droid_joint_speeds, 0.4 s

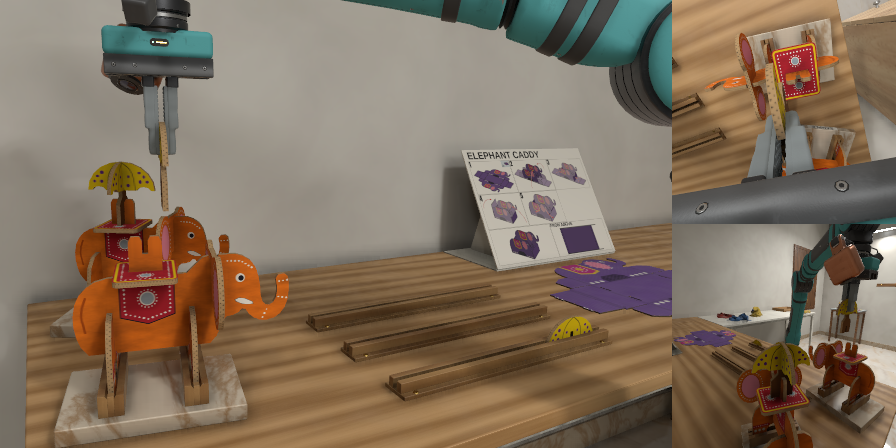R joints -43 19 62 0 99 60, 633 529 309, 1 0 -100, 30 95 0, 5. Camera 19 754 348, 77 -60 -20, -61 -79 2

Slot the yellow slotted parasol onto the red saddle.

[-0.03, 0.03, 0.03, -0.01, -0.04, 0.04, 1.00]
